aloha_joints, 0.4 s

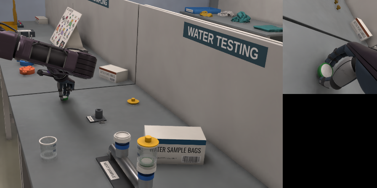R joints 72 26 -102 112 33 -59 66, 437 53 25, 0 0 -100, 79 61 0, 31, tips 13 17 104, 20 60 105, 5 60 105, -8 33 52, -17 33 47. Torso joints 731. Base. Camera -270 -1314 607, 61 71 -35, 77 -64 5
[1.255, 0.447, -1.782, 1.957, 0.573, -1.027, 1.149, 0.38, 0.013, 0.017, 0.104, 0.020, 0.060, 0.105, 0.005, 0.060, 0.105, -0.008, 0.033, 0.052, -0.017, 0.033, 0.047, 0.731, 0.000, 0.000, 0.000]

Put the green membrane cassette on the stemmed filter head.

[1.358, 0.640, -1.760, 2.116, 0.659, -1.074, 1.162, 0.20, 0.013, 0.025, 0.102, 0.020, 0.054, 0.104, 0.005, 0.057, 0.104, -0.008, 0.033, 0.049, -0.018, 0.034, 0.044, 0.731, 0.000, 0.000, 0.000]
